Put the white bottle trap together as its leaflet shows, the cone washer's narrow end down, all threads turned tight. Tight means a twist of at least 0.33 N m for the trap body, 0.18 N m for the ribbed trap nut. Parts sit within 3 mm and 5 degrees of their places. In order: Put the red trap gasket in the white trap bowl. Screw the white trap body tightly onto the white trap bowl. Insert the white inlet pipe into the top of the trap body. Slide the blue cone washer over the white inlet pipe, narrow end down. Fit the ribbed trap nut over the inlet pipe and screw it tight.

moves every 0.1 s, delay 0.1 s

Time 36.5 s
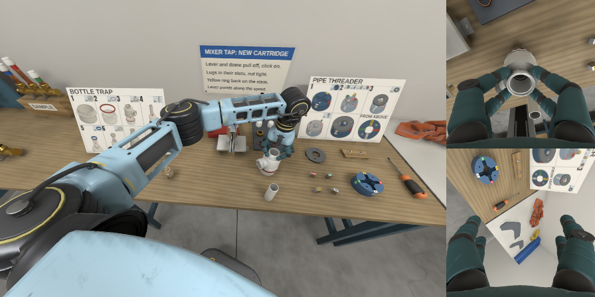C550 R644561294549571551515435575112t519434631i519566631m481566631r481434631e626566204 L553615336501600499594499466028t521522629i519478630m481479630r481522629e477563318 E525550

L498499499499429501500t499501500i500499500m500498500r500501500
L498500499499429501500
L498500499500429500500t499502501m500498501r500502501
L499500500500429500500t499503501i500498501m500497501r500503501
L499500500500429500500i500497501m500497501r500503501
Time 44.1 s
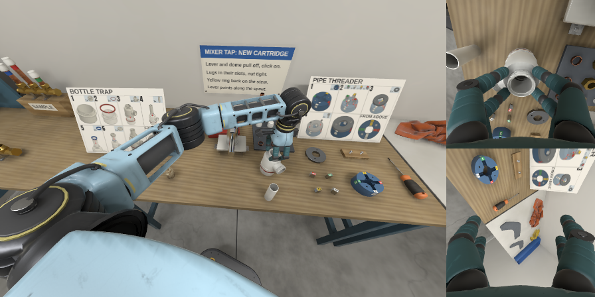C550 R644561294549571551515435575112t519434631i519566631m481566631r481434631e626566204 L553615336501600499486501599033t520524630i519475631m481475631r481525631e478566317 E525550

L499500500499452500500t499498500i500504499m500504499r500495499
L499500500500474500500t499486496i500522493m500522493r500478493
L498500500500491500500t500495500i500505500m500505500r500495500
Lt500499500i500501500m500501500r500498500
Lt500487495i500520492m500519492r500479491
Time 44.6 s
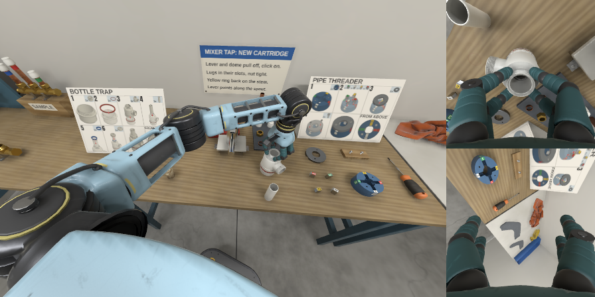C550 R644561294549571551515435575112t519434631i519566631m481566631r481434631e626566204 L553615336501600500438501578023t519520631i519481631m481481630r481520631e479567317 E525550

L498500499t500475487i500538477m500537478r500462477
Lt500470482i500544468m500544469r500456468
L498500499500501500500t499472484i500543469m500542470r500457469
L498504499500506500500t499473485i500542470m500541471r500458470
L499509499500514500500
L499510499500534500500
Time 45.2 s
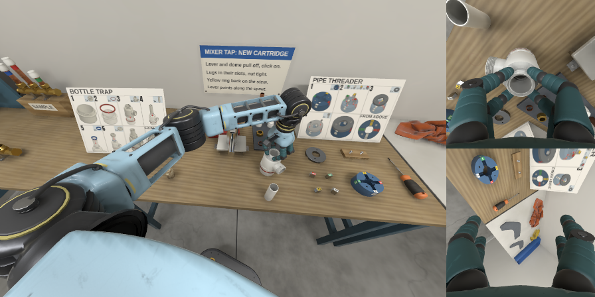C550 R644561294549571551515435575112t519434631i519566631m481566631r481434631e626566204 L553615336501600500439501579017t520517629i519483630m481484630r481517629e478567317 E525550

L499510499500554500500i500541471
L499510500500569500500
L499510500500575500500
L499510500501576500500
L499510500501577500500
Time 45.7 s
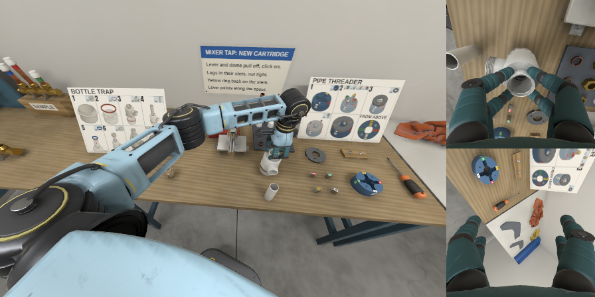C550 R645562294549571551515435575112t519434631i519566631m481566631r481434631e627566205 L554616336501600499507501600017t520517629i519483629m481484630r481517629e479565318 E525550

L500510500501577500500
L500510500501577500500
L500510500501576499500
L500510500501576499500
L500510500501576499500
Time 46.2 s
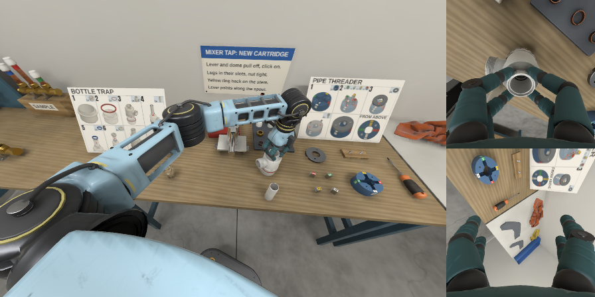C550 R645561295549571551515435575112t519434631i519566631m481566631r481434631e627566205 L554616337500600499592500539017t520517629i519483629m481484629r481517630e480563318 E525550

L500510499501577499500
L500510499501577498500
L500510499501577498500e498504501
L499510500501577498500e497506501
L499510500500576499500
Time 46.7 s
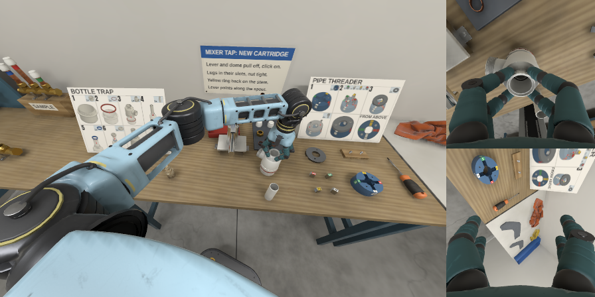C550 R645561295549571551515435575112t519434631i519566631m481566631r481434631e627566205 L554616336500600499583500444017t520517629i519483629m481484629r481517629e479561318 E525550

L499510500500576499500
L499510499500576499500
L499510499500577498500
L499510499500577498500
L499510499500577498500
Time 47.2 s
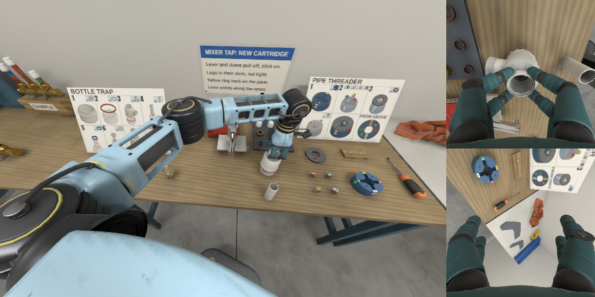C550 R645561294549571551515435575112t519434631i519566631m481566631r481434631e626566205 L553616337500600500478500403017t520517629i519483629m481484629r481517629e479561319 E525550

L499510499500572499500
L499510500499552499500
hold
hold
L498510500499503499500
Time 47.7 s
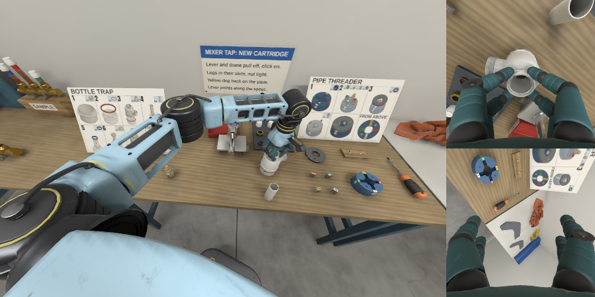C550 R645561295549571551515435575112t519434631i519566631m481566631r481434631e626566205 L554616337500600501411501455017t520517629i519483629m481484629r481517629e479559319 E525550

hold
hold
hold
L498504500t499486494i500524489m500523489r500476489
L498500500t500499500i500500499m500500501r500501500
L498499500t500502500i500498500m500498500r500502500
